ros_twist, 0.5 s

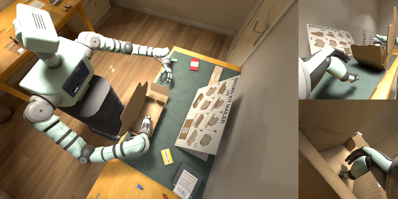R 516 -47 874, -4 33 -94, -11 94 34, 30, tips 13 18 104, 18 61 105, 4 60 105. L 522 257 907, -13 -83 -54, -82 40 -42, 50, tips 13 -8 104, 18 -70 106, 4 -70 105. Base. Camera 668 -246 1734, -21 37 -91, 94 35 -7

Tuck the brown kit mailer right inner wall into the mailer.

right_twist: {linear: {x: 0.000, y: 0.000, z: 0.000}, angular: {x: 0.00, y: 0.00, z: 0.00}}
right_gripper: {position: 0.043}
right_thumb: {thumb_x: 0.002, thumb_y: 0.004, thumb_z: 0.003}
right_index: {index_x: 0.000, index_y: 0.000, index_z: 0.000}
right_middle: {middle_x: 0.000, middle_y: 0.000, middle_z: 0.000}
left_twist: {linear: {x: 0.017, y: -0.124, z: -0.067}, angular: {x: -0.20, y: 0.90, z: 0.61}}
left_gripper: {position: 0.050}
left_thumb: {thumb_x: 0.000, thumb_y: 0.000, thumb_z: 0.000}
left_index: {index_x: 0.000, index_y: 0.000, index_z: 0.000}
left_middle: {middle_x: 0.000, middle_y: 0.000, middle_z: 0.000}
cmd_vel: {linear: {x: 0.000, y: 0.000}, angular: {z: 0.000}}
